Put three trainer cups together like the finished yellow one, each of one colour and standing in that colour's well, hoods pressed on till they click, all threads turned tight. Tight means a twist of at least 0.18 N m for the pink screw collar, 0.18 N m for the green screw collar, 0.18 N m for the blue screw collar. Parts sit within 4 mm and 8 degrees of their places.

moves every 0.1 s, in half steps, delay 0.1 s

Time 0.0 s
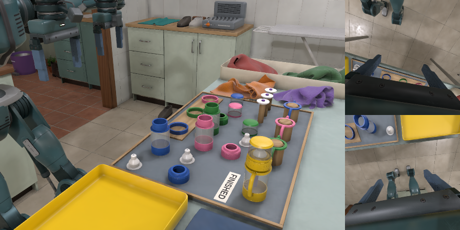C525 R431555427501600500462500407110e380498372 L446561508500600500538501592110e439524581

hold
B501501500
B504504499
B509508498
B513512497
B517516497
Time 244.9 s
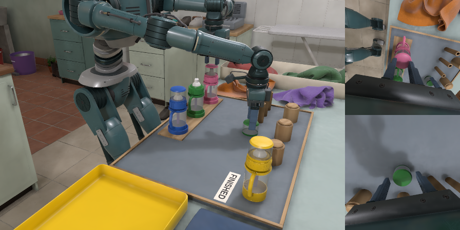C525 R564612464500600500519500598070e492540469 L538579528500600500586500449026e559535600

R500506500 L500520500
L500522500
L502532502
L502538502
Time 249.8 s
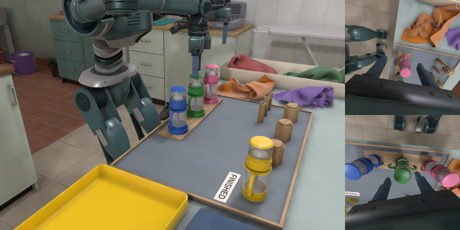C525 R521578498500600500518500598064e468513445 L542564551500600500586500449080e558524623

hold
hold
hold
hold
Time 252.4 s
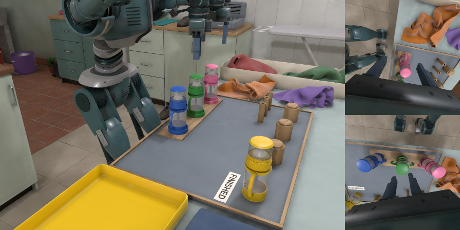C525 R521563498501600500518500598040e466505446 L542563551500600500586500449080e558524623

R500500500500500502540
hold
hold
hold
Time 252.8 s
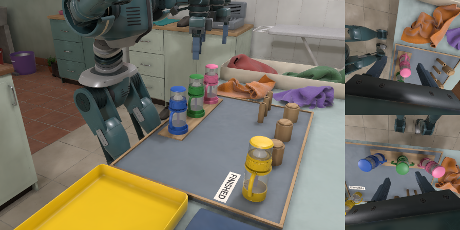C525 R521563498500600500518500598076e467505446 L542563551500600500586500449080e558524623

R500500500
hold
hold
hold
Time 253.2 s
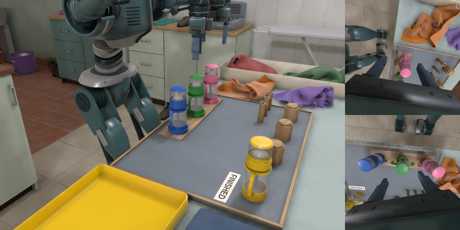C525 R521563498500600500518500598080e467505446 L542563551500600500586500449080e558524623

hold
hold
hold
hold
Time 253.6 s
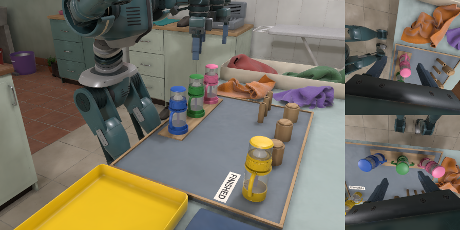C525 R521563498500600500518500598080e467505446 L542564551500600500586500449080e558524623

done
